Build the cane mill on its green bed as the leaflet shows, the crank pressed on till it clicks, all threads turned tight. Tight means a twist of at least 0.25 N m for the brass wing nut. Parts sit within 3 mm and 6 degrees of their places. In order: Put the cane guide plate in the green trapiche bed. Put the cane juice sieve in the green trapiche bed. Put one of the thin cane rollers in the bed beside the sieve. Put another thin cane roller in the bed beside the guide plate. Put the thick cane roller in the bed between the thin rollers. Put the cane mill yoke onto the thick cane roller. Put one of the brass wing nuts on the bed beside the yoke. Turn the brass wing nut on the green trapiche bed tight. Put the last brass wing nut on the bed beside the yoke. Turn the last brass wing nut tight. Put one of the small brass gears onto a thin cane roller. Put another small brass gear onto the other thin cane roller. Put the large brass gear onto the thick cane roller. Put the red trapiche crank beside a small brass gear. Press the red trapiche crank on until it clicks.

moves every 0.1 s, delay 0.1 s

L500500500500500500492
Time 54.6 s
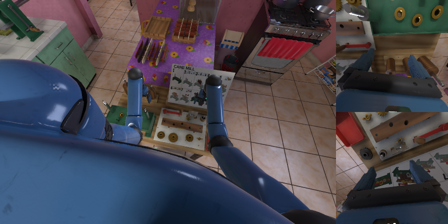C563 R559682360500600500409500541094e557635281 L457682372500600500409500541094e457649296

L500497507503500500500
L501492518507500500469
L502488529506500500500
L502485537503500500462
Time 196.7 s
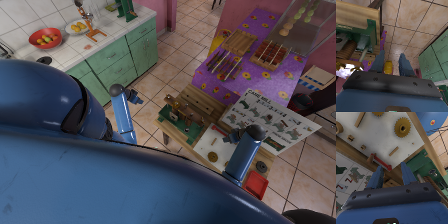C563 R596693302495599514404499472049e556652229 L452682369527590533422500563041e456652276

R520528462501498499500
R518530461501498499500
R516531461502498500500
R513534463502498500500
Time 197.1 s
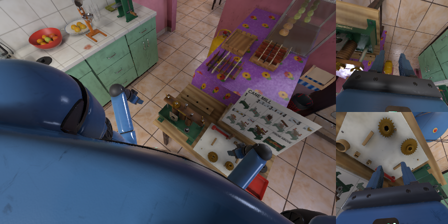C563 R606708283493598517405499468049e547651222 L452682369527590533422500563041e456652276

R510535466501498499500
R507534474501498499500
R505530484501498499500
R502518493
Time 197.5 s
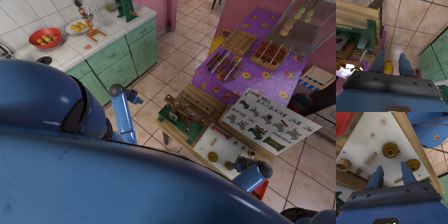C563 R610723270493598520406500465049e544651222 L452682369527590533422500563041e456652276

hold
hold
hold
R500506500
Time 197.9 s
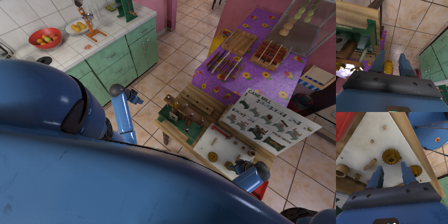C563 R610726268493598520406500465049e544651222 L452682369527590533422500563041e456652276

R501514501
R501518501
R500518500
R500515499
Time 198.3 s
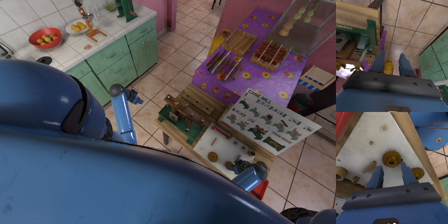C563 R610732269493598520407500464049e546651223 L452682369527590533422500563041e456652276

R500511500500500500468
R500506500
hold
R500500500
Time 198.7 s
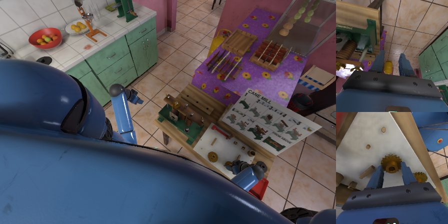C563 R610737269493598520407500464040e547652224 L452682369527590533422500563041e456652276

hold
hold
R500492500
R500483500
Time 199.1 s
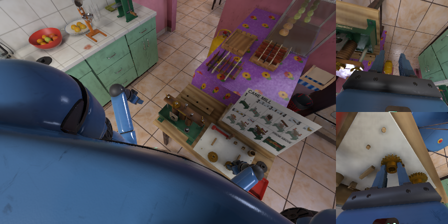C563 R610737269493598520407500464030e547652224 L452682369527590533422500563041e456652276

R500470503
R497459507
R494453514500501500500
R492453522
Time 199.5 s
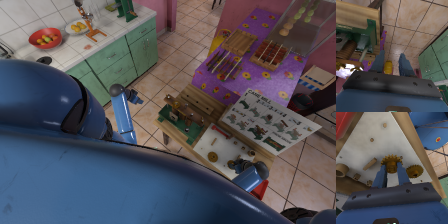C563 R609722271493598519406500465030e544651221 L452682369527590533422500563041e456652276

R489455528
R486458531
R484461534
R481463536501501501500
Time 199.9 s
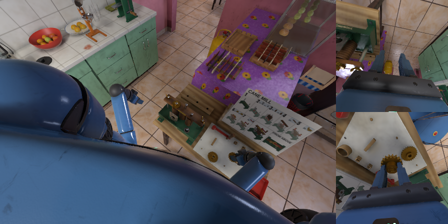C563 R605705281494598519406501466030e546651220 L452682369527590533422500563041e456652276

R478465537
R476466537
R473468537
R471470537500501500500
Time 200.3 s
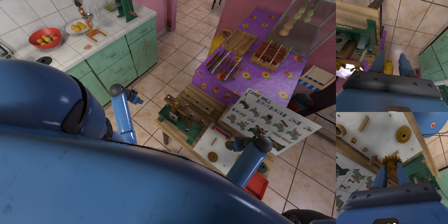C563 R595689297494598520406501466030e552652224 L452682369527590533422500563041e456652276

R470472537
R468473536501500501500
R465475535503500500500
R463476535504501500500
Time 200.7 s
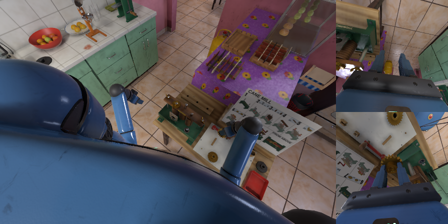C563 R582677313494598520405501467030e558652234 L452682369527590533422500563041e456652276

R461477534504501500500
R460479532504500500500
R457482531503500501500
R455485529
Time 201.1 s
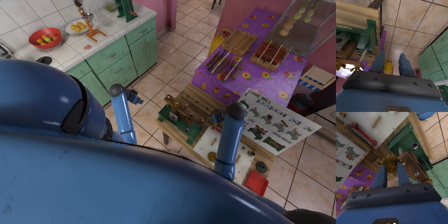C563 R563667329495597525405503468030e557650247 L452682369527590533422500563041e456652276

R453492526
R454499522499500501500
R464511515496501501500
R477519508495501501500
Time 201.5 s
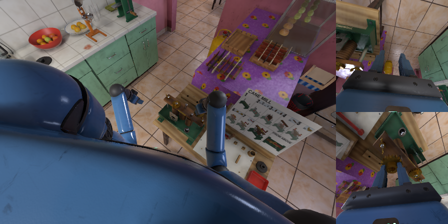C563 R543665340494597524405502469030e552647257 L452682369527590533422500563041e456652276

R489514503497500500500
R497504500
hold
hold
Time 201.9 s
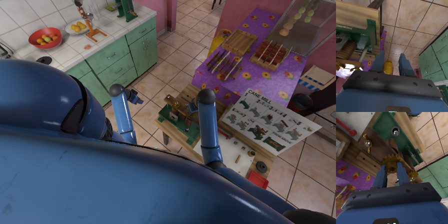C563 R539670341494598520405501469030e551647257 L452682369527590533422500563041e456652276

R500499500
R500501500500500501500
R500502500
R500503500
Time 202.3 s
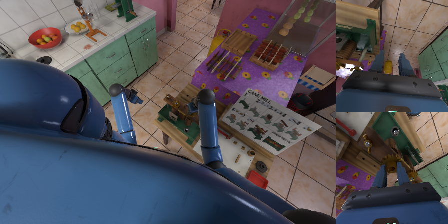C563 R539671341493598520405500469030e552647257 L452682369527590533422500563041e456652276

R500504500
R500505499
R500504499
R500504499
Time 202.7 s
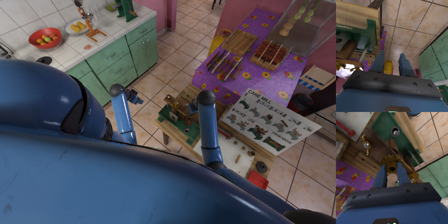C563 R539673341493598520405500469030e552647256 L452682369527590533422500563041e456652276

R500505500
R500505500
R500504500
R500504499
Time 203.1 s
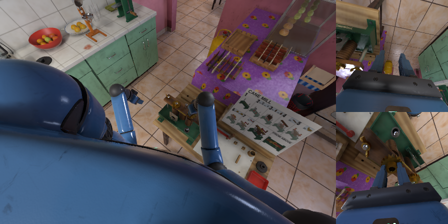C563 R539676341493598520405500469030e552648255 L452682369527590533422500563041e456652276

R500504499
R500504500
R500503500
R500501500
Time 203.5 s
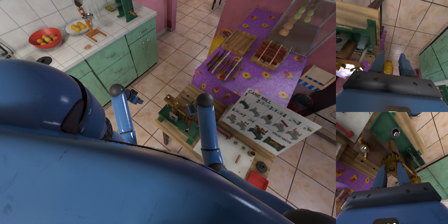C563 R539678341493598520405500469030e552648255 L452682369527590533422500563041e456652276

hold
hold
R500500500500500500518
R500499500
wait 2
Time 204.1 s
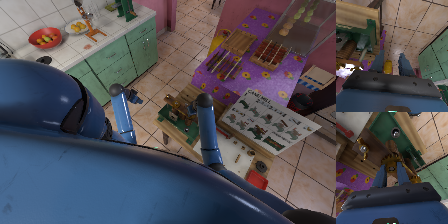C563 R539679341494598520405500469030e552648255 L452682369527590533422500563041e456652276

hold
hold
hold
hold
R500488499
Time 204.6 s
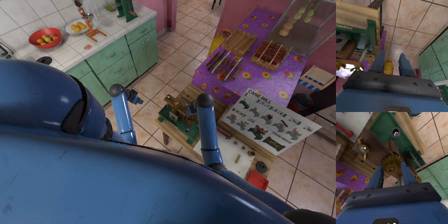C563 R539678341494598520405500469048e552648255 L452682369527590533422500563041e456652276

R501476498
R504470495502501500500
R510472488504502501500
R519486476503503500500
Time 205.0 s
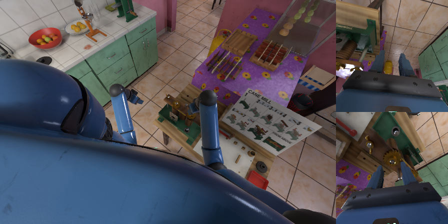C563 R541667339493597524404501471048e553648255 L452682369527590533422500563041e456652276

R526503466501503500500
R528515463498503500500
R528522463495503499500
R526526465494503499500
